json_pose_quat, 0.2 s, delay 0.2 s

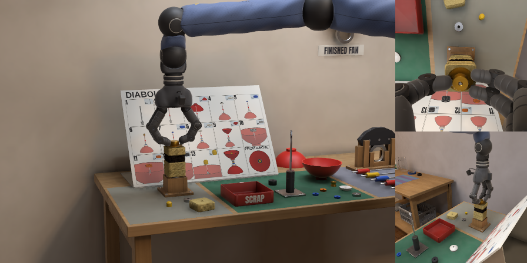R 949 2 151, 0 0 -100, 56 83 0, 27, tips 0 -26 159, 15 24 160, -15 24 160. Camera -181 1271 487, 62 -76 -17, -77 -63 -1
{"arm": {"position": [0.949, 0.002, 0.151], "rotation": [0.002, 0.292, 0.956, -0.001], "gripper": 0.027, "thumb": [0.000, -0.026, 0.159], "index": [0.015, 0.024, 0.160], "middle": [-0.015, 0.024, 0.160]}}

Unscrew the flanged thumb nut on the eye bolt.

{"arm": {"position": [0.950, 0.002, 0.150], "rotation": [0.004, 0.637, 0.771, -0.003], "gripper": 0.018, "thumb": [0.000, -0.024, 0.159], "index": [0.015, 0.016, 0.160], "middle": [-0.015, 0.014, 0.161]}}
